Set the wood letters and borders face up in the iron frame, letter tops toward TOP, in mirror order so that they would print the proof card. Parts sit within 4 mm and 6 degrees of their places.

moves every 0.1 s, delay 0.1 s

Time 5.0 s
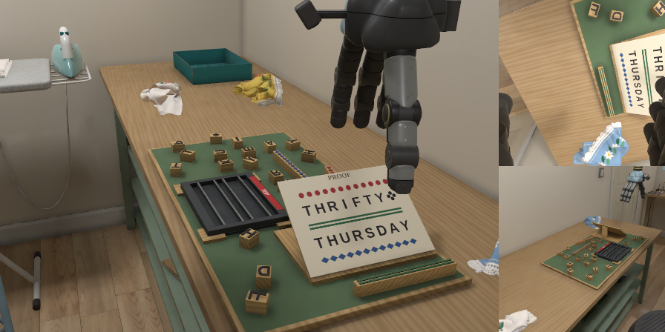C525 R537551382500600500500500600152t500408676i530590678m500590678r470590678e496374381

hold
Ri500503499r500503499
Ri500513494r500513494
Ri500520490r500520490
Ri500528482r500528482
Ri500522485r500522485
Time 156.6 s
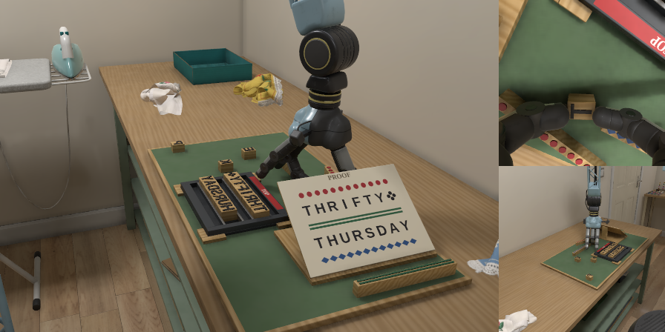C525 R534613472498600502423497564023t500475658i530616664m500521659r470618663e495438492

R500497500i500492505r500492506
R500491500i500493504r500492505
R500482500i500495503r500492505
R494478496500496500500
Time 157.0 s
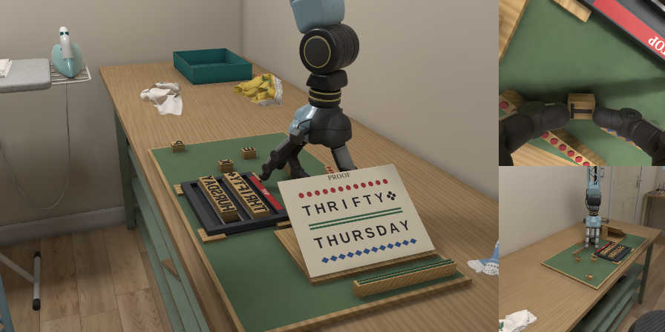C525 R534612472498600502423497564022t500475658i530607670m500521660r470611668e494437492

R484482488500488500500t500503499i500498501r500495503
R476488482500483500500
R473492480500481501500
R473494481500481501500
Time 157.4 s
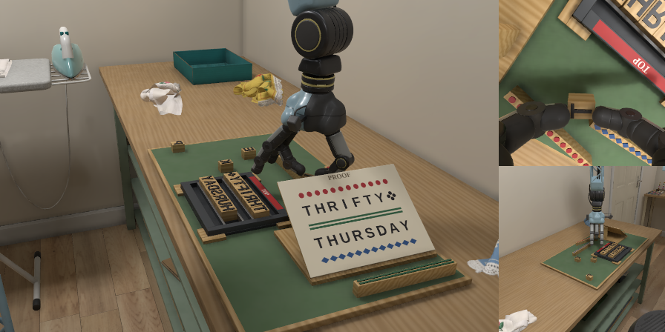C525 R529604469498600502415498553022t500476658i530603672m500521660r470605671e496427488

R474495482500481501500
R474496481500481500500e501493496
R473497480500480500500e485503520
R471498481500479500500e476510533
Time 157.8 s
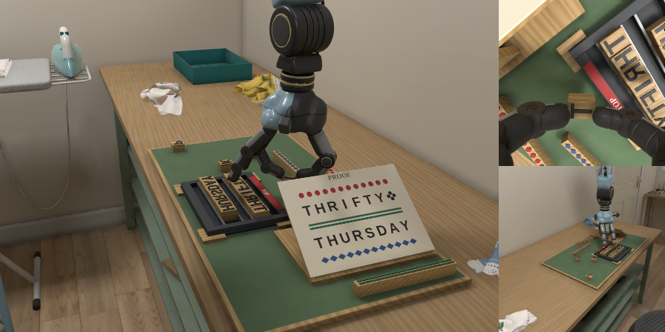C525 R519602461498600501404497529022t500476658i530603672m500521660r470604672e499421482

R471498481500479500500e477513530
R470500477500478501500e476516531
R466502473500475501500e472524535
R462503473500472500500e468532537
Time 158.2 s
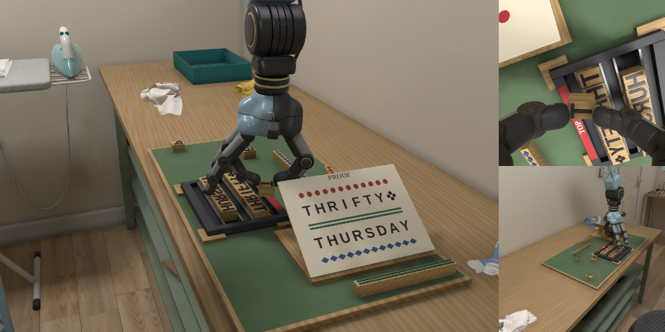C525 R508602455497600501400497504022t500476658i530603672m500521660r470604672e490426494

R467505477500476499500
R477505482500482499500
R488504489499490500500
hold
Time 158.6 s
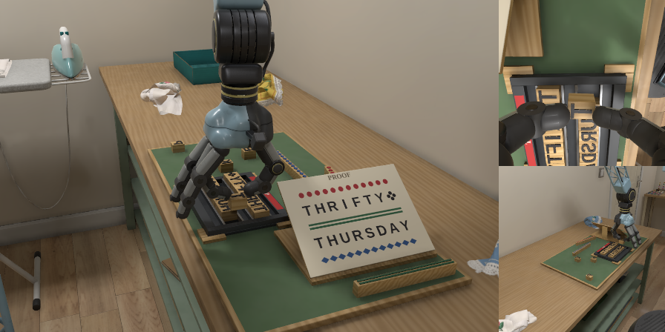C525 R494603444498600500405498468022t500476658i530603672m500521660r470604672e479439507

hold
hold
hold
hold
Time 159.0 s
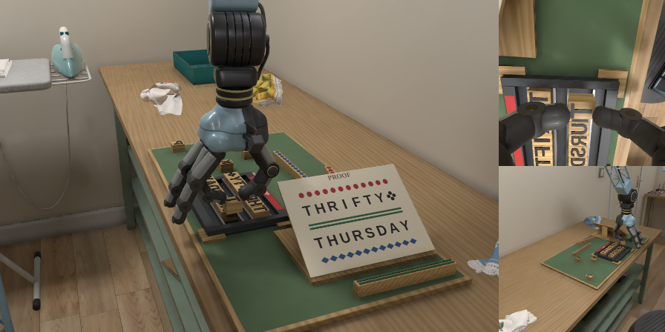C525 R493604443497600499407497464022t500476658i530603672m500521660r470604672e478440508

R500500501
R499500501
R499500501
hold
hold
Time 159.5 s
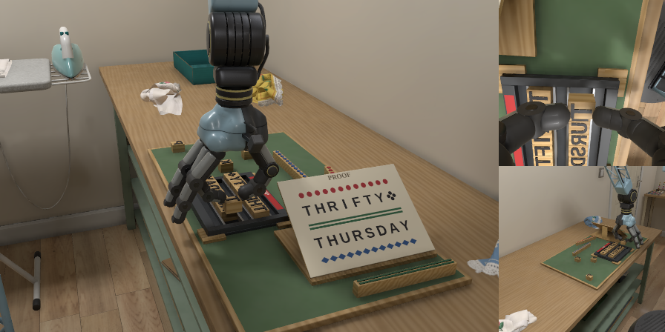C525 R493604443497600499407497465022t500476658i530603672m500521660r470604672e478440508

hold
R499503501
R499506502501500501500
R499511502
R500512501
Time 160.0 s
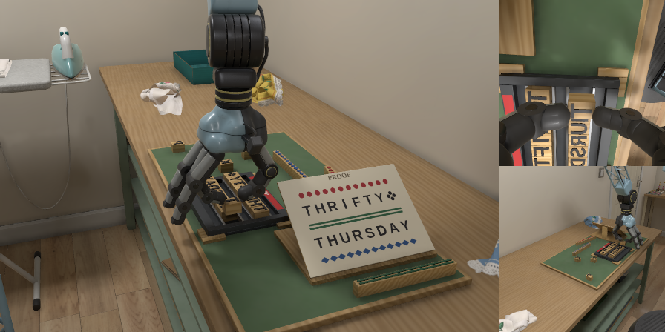C525 R492605444497600499407497465022t500476658i530603672m500521660r470604672e478441508

R499511500
R500507500
R500505500
R500504500
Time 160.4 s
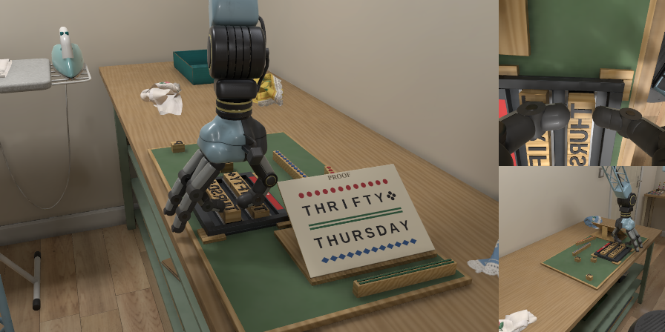C525 R492609444496600499407496465022t500476658i530603672m500521660r470604672e479445508

R499505499
R499504500
R500503500
hold
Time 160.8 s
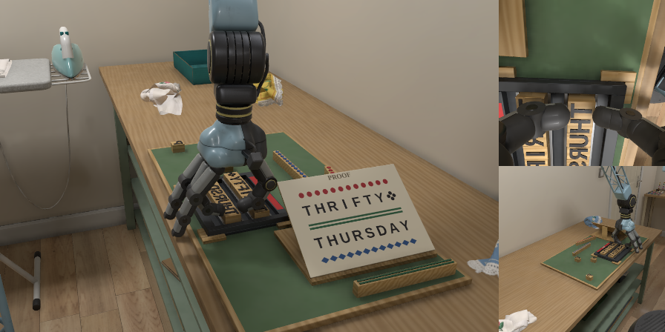C525 R492611444496600500407497465022t500476658i530603672m500521660r470604672e479447508

hold
hold
Rm500496499r500499500
Rt500501500m500498500
Rt500499500m500501500r500501500
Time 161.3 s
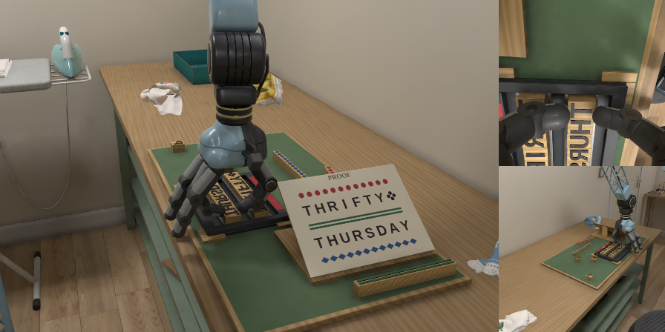C525 R492611444497600500407497465022t500476658i530603672m500521660r470603672e479447508

Rr500501500
Rt500498500
Rm500502500
Rt500497500m500502500
hold
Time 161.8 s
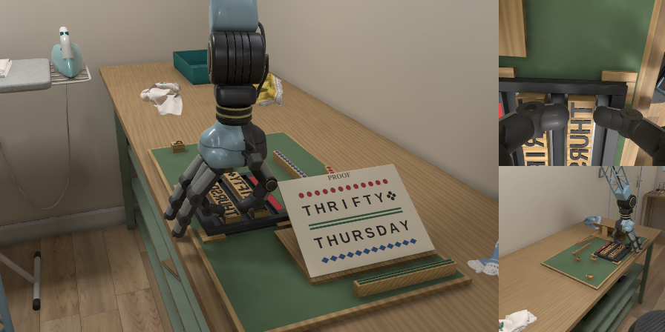C525 R492611444497600500407497465025t500474658i530603672m500523660r470604672e479447508

hold
Rt500498500
hold
hold
Rt500499501
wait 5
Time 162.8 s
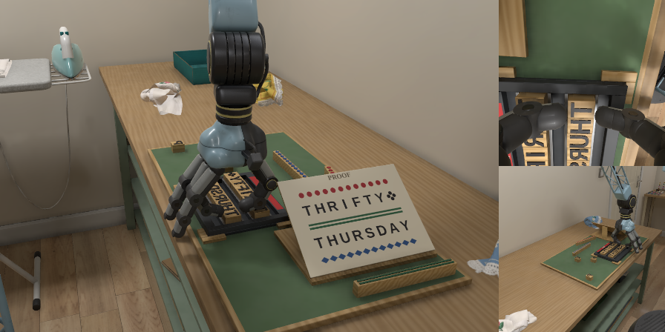C525 R492611444497600500407497465028t500473658i530603672m500524660r470604672e479447508

Rt500500501
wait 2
R500498500t500500501i500508496m500499500r500507496
R500488500t500504500i500522485m500496500r500521485
R500478501500502500500t500506500m500495500
R503479506500509500500
R506489513500519501500t500501499i500504497m500498499r500504496
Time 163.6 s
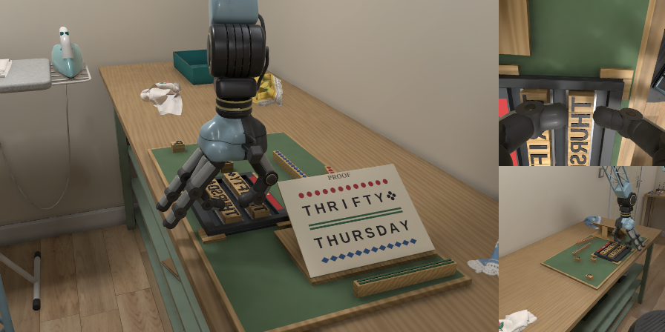C525 R492608444497600500406497465025t500474658i530617664m500522660r470616664e478442508

R511495522499532501500t500500499i500499501m500498499r500499501
R514496529500541501500t500501500i500500499m500499500r500501499
R514496533500545501500t500500499i500500499m500498500r500499501
R514497532500546501500t500501500i500502498m500501500r500501499
